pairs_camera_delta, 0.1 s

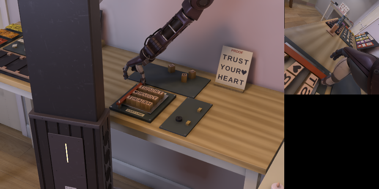R -31 -65 1946, 0 85 53, -86 -27 43, 67, tips 12 0 105, 20 79 105, 5 80 105, -8 34 55, -18 33 50. Base. Camera 1858, -1 -85 -53

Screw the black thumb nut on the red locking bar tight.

position x=+13 y=-1 z=+4 rotation rx=+0.0 ry=-0.4 rz=-0.3 grip=-11 thumb thumb_x=+1 thumb_y=+8 thumb_z=+0 index index_x=+0 index_y=-8 index_z=+0 middle middle_x=+0 middle_y=-9 middle_z=+0 ring ring_x=+0 ring_y=+0 ring_z=-1 little little_x=+0 little_y=+0 little_z=+0 | base forward=+0 left=+0 turn_left=+0.0
